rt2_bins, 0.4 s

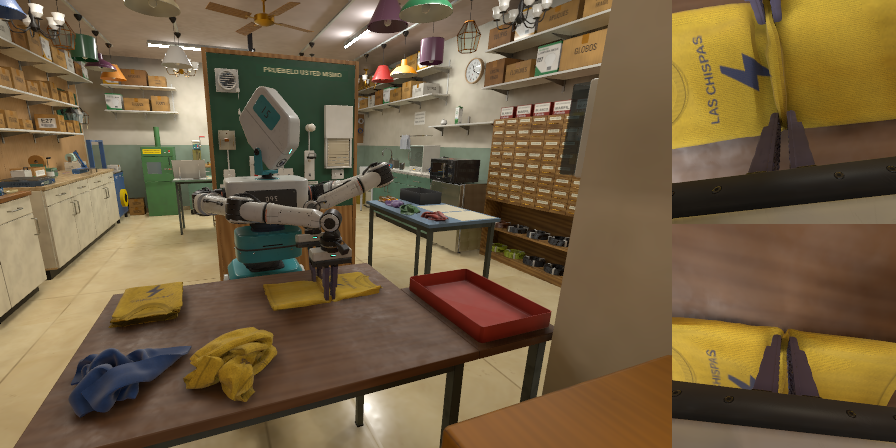R 488 113 817, -7 1 -100, -4 -100 0, 10. L 338 119 818, 25 -1 -97, -4 -100 0, 11. Base. Camera 1429 -247 1306, -90 36 -24, 37 93 0

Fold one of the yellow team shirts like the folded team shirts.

0 128 128 128 128 127 128 240 128 128 129 129 128 128 242 128 128 128
